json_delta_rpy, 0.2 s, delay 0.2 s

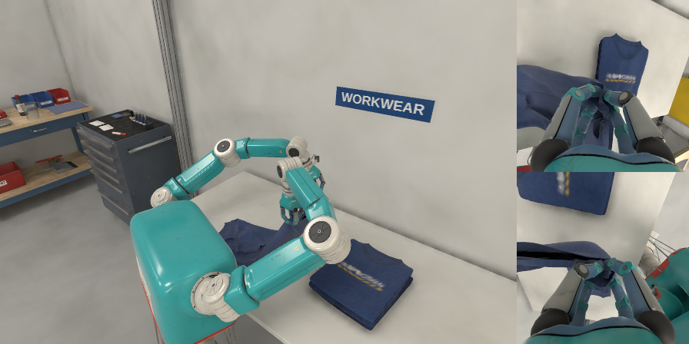R 391 -115 328, 9 1 -100, -94 34 -8, 2, tips 0 -5 124, 7 0 123, 0 10 124, -13 0 123. L 578 -26 329, 33 -26 -91, 87 -28 40, 6, tips 0 5 123, 11 0 123, 0 -15 120, -6 0 123. Base. Camera -146 -833 1014, 43 77 -48, 86 -51 -4

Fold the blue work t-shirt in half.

{"right": {"position": {"x": 4.4, "y": -8.1, "z": 6.3}, "grip": 0.00}, "left": {"position": {"x": 3.8, "y": -8.9, "z": 5.9}, "rotation": {"roll": -1.9, "pitch": -2.5, "yaw": 0.0}, "grip": 0.00}}
